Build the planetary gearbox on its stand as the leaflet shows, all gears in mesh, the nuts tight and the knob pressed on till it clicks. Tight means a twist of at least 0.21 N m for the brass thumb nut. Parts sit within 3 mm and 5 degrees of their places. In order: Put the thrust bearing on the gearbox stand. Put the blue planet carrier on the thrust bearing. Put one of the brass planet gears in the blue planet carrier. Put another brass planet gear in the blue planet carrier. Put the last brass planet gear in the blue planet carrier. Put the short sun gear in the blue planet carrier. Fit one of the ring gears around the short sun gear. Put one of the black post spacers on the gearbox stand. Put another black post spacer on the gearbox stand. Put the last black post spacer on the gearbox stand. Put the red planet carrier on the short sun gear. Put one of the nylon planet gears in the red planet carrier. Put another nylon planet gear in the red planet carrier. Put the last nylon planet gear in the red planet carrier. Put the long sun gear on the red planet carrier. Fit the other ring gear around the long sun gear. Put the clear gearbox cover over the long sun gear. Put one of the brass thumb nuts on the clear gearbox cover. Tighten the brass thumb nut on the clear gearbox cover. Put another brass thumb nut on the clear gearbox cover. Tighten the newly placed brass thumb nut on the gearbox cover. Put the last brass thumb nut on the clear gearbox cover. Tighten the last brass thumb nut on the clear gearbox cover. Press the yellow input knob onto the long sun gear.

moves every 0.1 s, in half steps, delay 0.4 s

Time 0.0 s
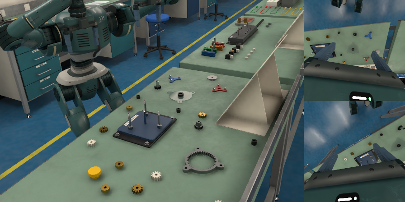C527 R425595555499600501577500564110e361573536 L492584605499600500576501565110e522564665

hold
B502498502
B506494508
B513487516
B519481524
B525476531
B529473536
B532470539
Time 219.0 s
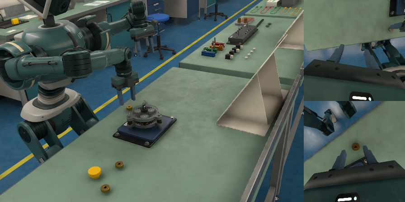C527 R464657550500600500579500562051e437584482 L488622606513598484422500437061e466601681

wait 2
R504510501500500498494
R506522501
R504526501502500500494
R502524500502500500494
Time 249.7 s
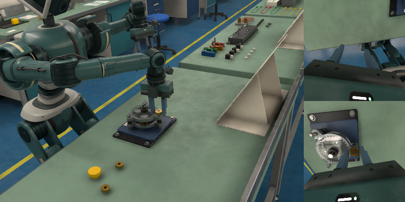C527 R498646502500600499596500471034e430586471 L488622606513598484422500437061e465601681

R500500500500386502500
R500500500500386502500
R500500500498388500500
R500500500498388500500
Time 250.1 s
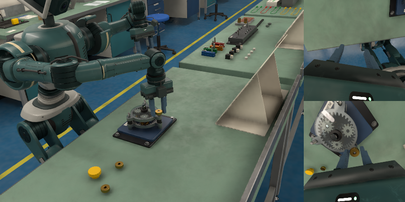C527 R498647502500600499584501554034e430588470 L488622606513598484422500437061e465601681

R500500500500414502481
R500500500500460502500
hold
hold
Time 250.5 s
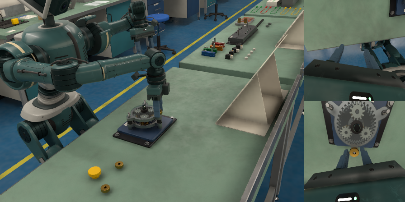C527 R498646502500600499512501599034e430589470 L488622606513598484422500437061e465601681

hold
hold
R500500502500526500500e502492502
R500500502500572498500
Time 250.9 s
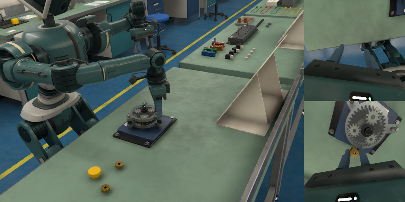C527 R498646502500600500484500599026e430590470 L488622606513598484422500437061e465601681

R500500502500602498500
R500500500502610498500
R500500500502612498500
R500500500502612498500
R500500500502612498500
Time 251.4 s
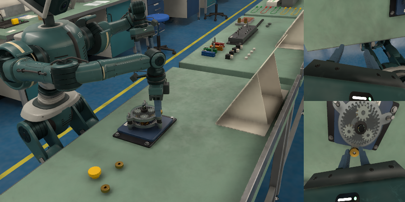C527 R498646502500600499520501598026e430589470 L488622606513598484422500437061e465601681

R500500500502612498500e502490502
R500500500502612498500
R500500500500612498500
R498500500500612498500
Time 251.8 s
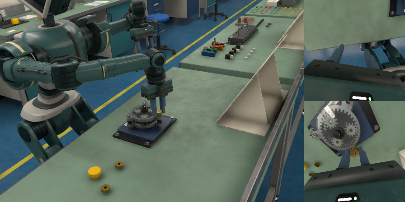C527 R498647502500600499587501549026e430588471 L488622606513598484422500437061e465601681

R498500500500612498500
R498500500500612498500
R498500500500612498500
R498500500500612498500
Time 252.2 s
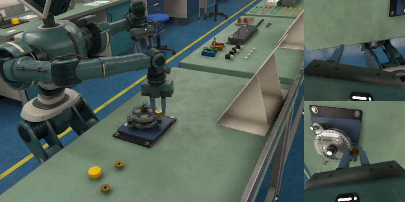C527 R498647502499600500594501466026e430586471 L488622606513598484422500437061e466601681

R498500500500612498500
R498500502500612498500e500486502
R498500502500612500500
R498500502502610500500
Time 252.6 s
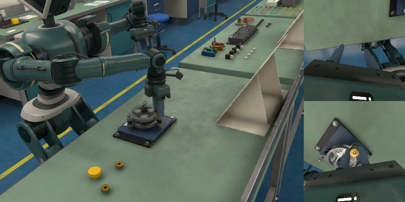C527 R498647502500600500535500406026e430585471 L488622606513598484422500437061e466601681

R498500502502610500500
R498500502502612500500
R498500502502614498500
R498500502500586498500
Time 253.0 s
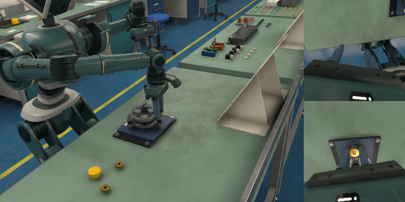C527 R498647502500600499452499412026e430583472 L488622606513598484422500437061e465601681

R500500500500542500500
hold
R498500498500504500500
hold
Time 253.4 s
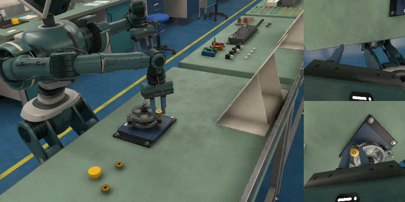C527 R498647502500600500403500475026e430581472 L488622606513598484422500437061e465601681

hold
R498500498500520500500e498490502
R498500498500536500500
R498500498500542500500
R498500500500542500500
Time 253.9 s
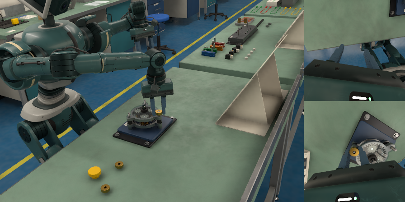C527 R498647503500600500401500485026e430581472 L488622606513598484422500437061e465601681

R498500500500542500500
R498500500500538500500
R498500498500524500500
hold
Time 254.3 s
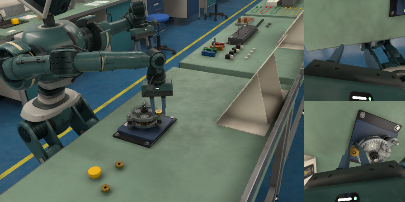C527 R498647502500600500400500506027e430579473 L488622606513598484422500437061e465601681

R498500500
hold
R498500500500500500515
R498500500500500500507
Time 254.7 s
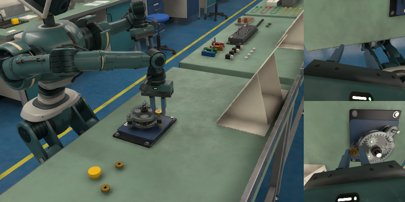C527 R498647502500600500405500530027e430579473 L488622606513598484422500437061e465601681

hold
hold
hold
hold
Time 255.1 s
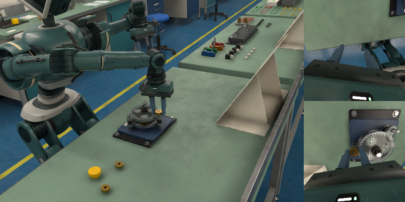C527 R498647502500600500405500530033e430579473 L488622606513598484422500438061e465601681

hold
hold
R500498500
R500488500
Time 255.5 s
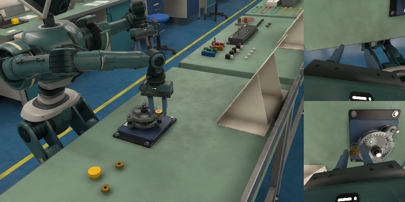C527 R498647502500600500405500531034e430579473 L488622606513598484422500437061e465601681

R500478500
R500472500
R500472500
R500478500
R500486500
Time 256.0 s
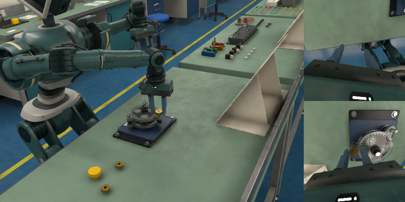C527 R498645502500600499405500531034e430578473 L488622606513598484422500437061e465601681

hold
hold
hold
hold
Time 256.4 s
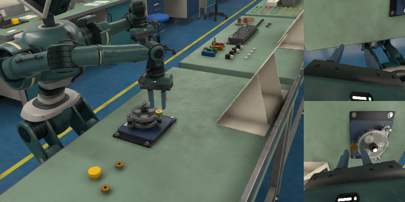C527 R498640502500600500405500531034e429575473 L488622606513598484422500437061e465601681

hold
R493486493500494500518
R484472478500482500500
R465474450500462500500
R446486424500442500500
R436494410500432502500
R434498410500428502500
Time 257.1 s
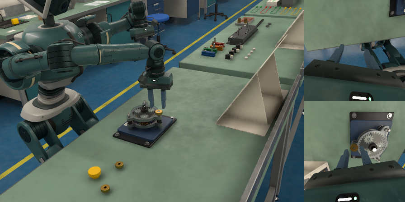C527 R497638502500600500404500529035e428575473 L488622606513598484422500437061e465601681

R433500407500426502500
R433500407500426502500
R436502410498428500500
R441506417498434500500
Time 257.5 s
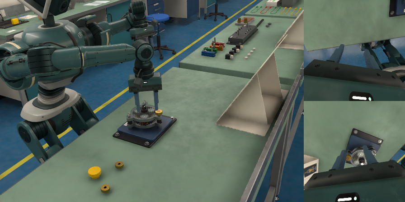C527 R487634487500600500401500489052e417573460 L488622606513598484422500438061e465601681

R452518433500448502500e446512475
R465530450500460502500
R479540469500474502500
R487548481500486500500
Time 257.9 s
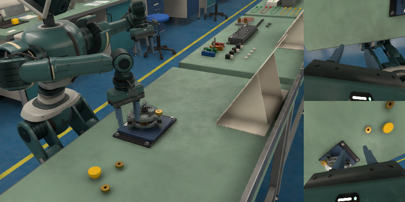C527 R472634466501600500422500438052e399577447 L488622606513598484422500438061e465601681

R494552491500492500500
R496552497
R500552500
R502550500
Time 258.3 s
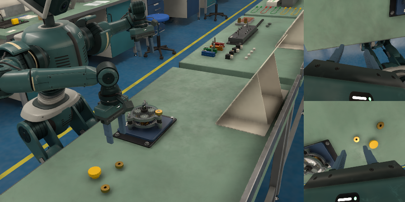C527 R464640455500600500445500416052e390580443 L488622606513598484422500437061e465601681

R500538500
R500524500
R500512500
hold
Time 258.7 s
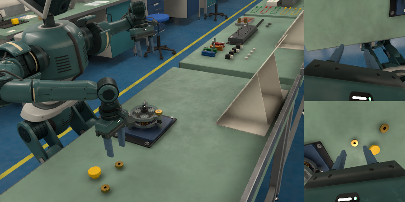C527 R463652454500600500448500414052e389585442 L488622606513598484422500437061e465601681

hold
hold
hold
R503510496498500500494
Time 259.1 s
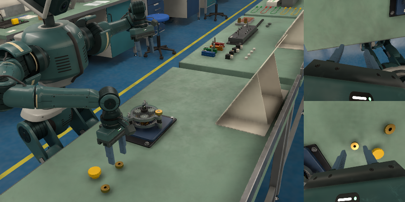C527 R463658454500600500448500414052e390588442 L488622606513598484422500437061e466601681

R504522493
R501528494500500500494
R500526498500500500494
R500520500
R500516500500500500497
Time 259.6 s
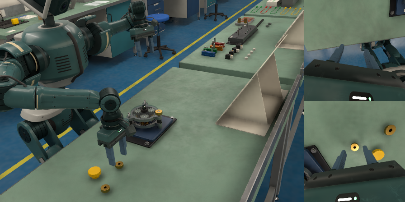C527 R463660453500600499448499414046e390588442 L488622606513598484422500437061e466601681

R500510500
hold
hold
R500498500500500498494
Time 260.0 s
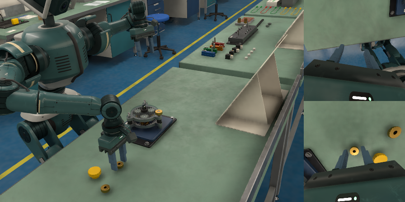C527 R463665453500600499448499415037e391591442 L488622606513598484422500437061e466601681

hold
R500500500500500500494
hold
R500500500500500500494
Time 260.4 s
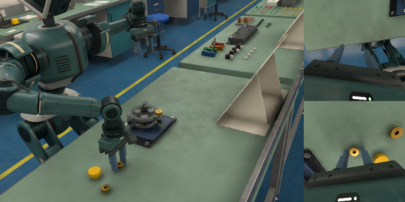C527 R463666453500600500448500414032e391591442 L488622606513598484422500437061e465601681

hold
R500498500500500500494
R500484500
R500468500
